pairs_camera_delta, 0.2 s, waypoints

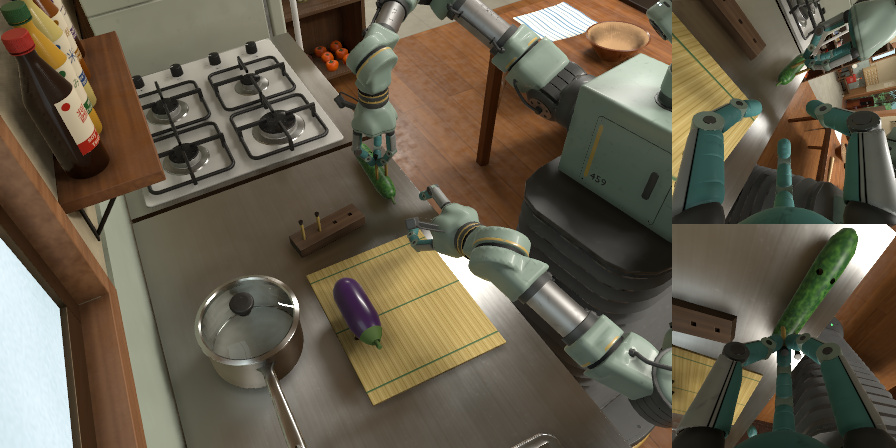R 87 -141 1167, 9 67 73, 93 -31 18, 3, tips 0 -10 147, 8 5 147, -8 4 147. L 175 -17 1012, -28 -27 92, -25 -91 -34, 58, tips 0 37 147, 32 -19 147, -32 -18 147. Base. Camera 1770, -9 -67 -73

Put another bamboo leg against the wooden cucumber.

R: position x=+1 y=+5 z=+5 rotation rx=+0.0 ry=+0.0 rz=+0.0 grip=-3 thumb thumb_x=+0 thumb_y=+3 thumb_z=-1 index index_x=-5 index_y=-3 index_z=-3 middle middle_x=+4 middle_y=-3 middle_z=-2 | L: position x=+0 y=+0 z=+1 grip=-1 thumb thumb_x=+0 thumb_y=+0 thumb_z=-1 index index_x=+0 index_y=+0 index_z=+0 middle middle_x=+0 middle_y=-1 middle_z=+0 | base forward=-1 left=+0 turn_left=+0.0
